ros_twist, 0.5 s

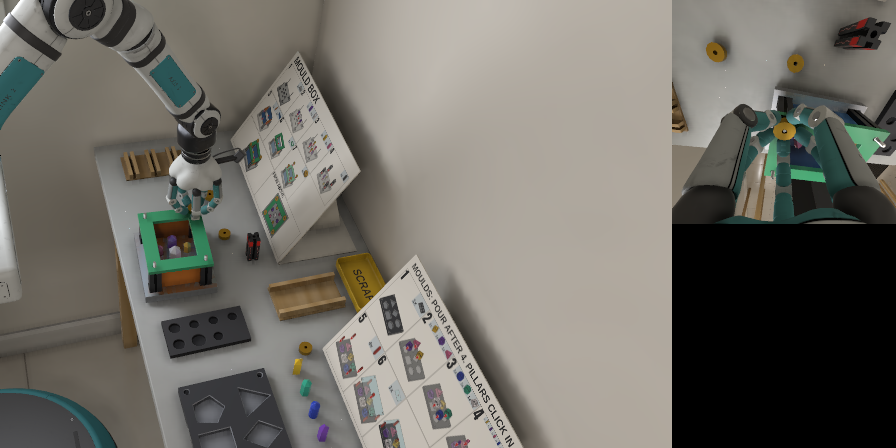R 525 183 106, 0 0 -100, -73 -68 1, 25, tips 0 -20 147, 19 -7 148, 12 17 147, -13 17 147, -19 -5 147. Base. Camera 204 -952 1335, 36 60 -72, 92 -36 15

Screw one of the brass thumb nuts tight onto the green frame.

twist: {linear: {x: 0.000, y: 0.000, z: 0.001}, angular: {x: 0.01, y: 0.01, z: 1.90}}
gripper: {position: 0.036}
thumb: {thumb_x: 0.000, thumb_y: -0.012, thumb_z: -0.001}
index: {index_x: 0.011, index_y: -0.005, index_z: -0.001}
middle: {middle_x: 0.007, middle_y: 0.010, middle_z: -0.001}
ring: {ring_x: -0.007, ring_y: 0.009, ring_z: -0.001}
little: {little_x: -0.016, little_y: -0.007, little_z: 0.000}
cmd_vel: {linear: {x: 0.000, y: 0.000}, angular: {z: 0.000}}
